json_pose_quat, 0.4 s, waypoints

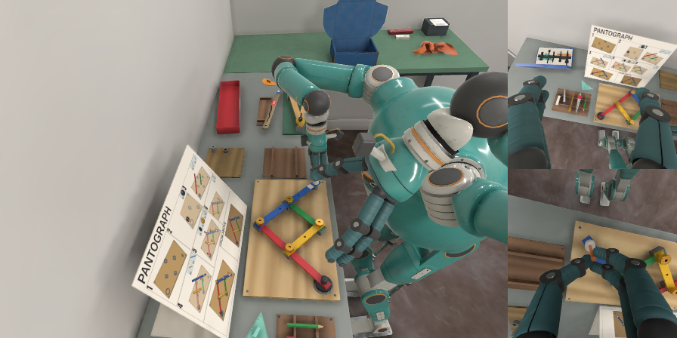R 300 -68 104, -4 7 -100, -16 99 7, 0, tips 0 -7 145, 12 9 146, -12 2 145. L 378 376 435, 68 -2 -74, 3 -100 6, 126, tips 0 75 145, 12 -74 147, -12 -74 147. Base. Camera 475 678 809, 2 -73 -68, -100 3 -6
{"right": {"position": [0.300, -0.068, 0.104], "rotation": [0.019, 0.079, -0.996, -0.034], "gripper": 0.000, "thumb": [0.000, -0.007, 0.145], "index": [0.012, 0.009, 0.146], "middle": [-0.012, 0.002, 0.145]}, "left": {"position": [0.378, 0.376, 0.435], "rotation": [0.021, 0.931, 0.026, 0.363], "gripper": 0.126, "thumb": [0.000, 0.075, 0.145], "index": [0.012, -0.074, 0.147], "middle": [-0.012, -0.074, 0.147]}, "base": [0.000, 0.000, 0.000]}

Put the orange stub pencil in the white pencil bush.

{"right": {"position": [0.300, -0.068, 0.097], "thumb": [0.000, 0.002, 0.141], "index": [0.012, -0.003, 0.141], "middle": [-0.012, 0.000, 0.143]}}
